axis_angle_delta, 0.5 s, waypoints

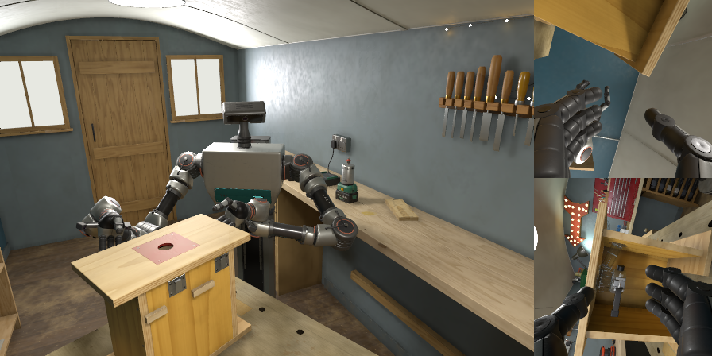R 777 -230 234, 80 60 -9, 10 -28 -96, 61, tips 0 -43 145, 23 35 147, 0 35 147, -23 35 147. L 588 3 243, 84 -51 21, 2 40 92, 50, tips 0 35 145, 23 -33 147, 0 -33 147, -23 -33 147. Base. Camera 1641 340 720, -94 -14 -30, -14 99 -2

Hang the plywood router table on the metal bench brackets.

right position: 4.2 4.3 3.5; rotation: 0.94 0.33 -0.13 9.5; gripper: 4.7; thumb: 0.0 1.1 -0.1; index: 0.0 -0.5 0.0; middle: 0.0 -0.5 0.0; ring: 0.0 -0.5 0.0
left position: 8.2 8.4 2.2; rotation: 0.59 0.16 0.79 21.6; gripper: 5.0; thumb: 0.0 -0.1 0.0; index: 0.0 0.0 0.0; middle: 0.0 0.0 0.0; ring: 0.0 0.0 0.0
base: 0.0 0.0 0.0
